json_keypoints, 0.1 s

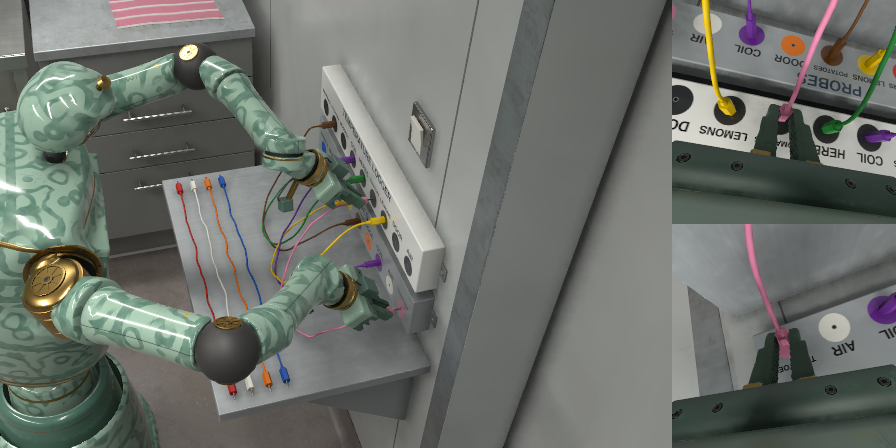R 657 -241 96, 72 9 -69, 0 99 14, 13. L 656 -48 215, 72 1 -70, -1 100 0, 13. Base. Camera 220 -1159 1269, 24 68 -69, 96 -29 5
{"right": {"points": [570.3, -252.4, 178.4, 656.8, -257.7, 93.7, 656.9, -224.5, 98.4]}, "left": {"points": [569.9, -49.5, 298.8, 655.8, -31.7, 215.2, 656.1, -65.2, 215.1]}, "base": [0.0, 0.0, 0.000]}

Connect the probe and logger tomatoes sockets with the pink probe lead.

{"right": {"points": [575.2, -252.3, 178.7, 661.8, -251.0, 95.0, 661.8, -230.8, 97.8]}, "left": {"points": [574.7, -49.3, 298.9, 660.8, -38.1, 215.5, 661.0, -58.4, 215.5]}}
